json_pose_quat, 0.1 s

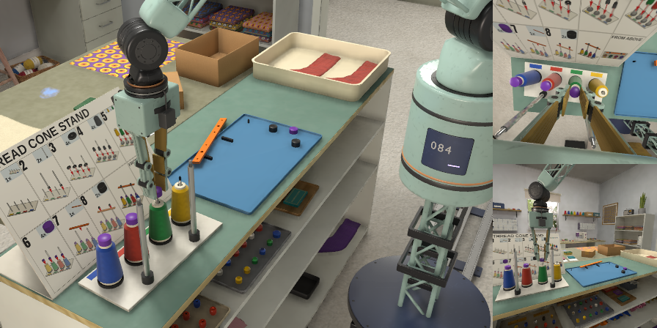R 748 -522 170, 0 0 -100, -100 4 0, 27. Base. Camera 1592 202 931, -73 -42 -54, -50 87 1
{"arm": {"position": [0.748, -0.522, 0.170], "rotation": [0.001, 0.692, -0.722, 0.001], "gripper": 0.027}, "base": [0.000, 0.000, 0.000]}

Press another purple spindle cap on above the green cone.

{"arm": {"position": [0.748, -0.522, 0.169], "gripper": 0.019}}
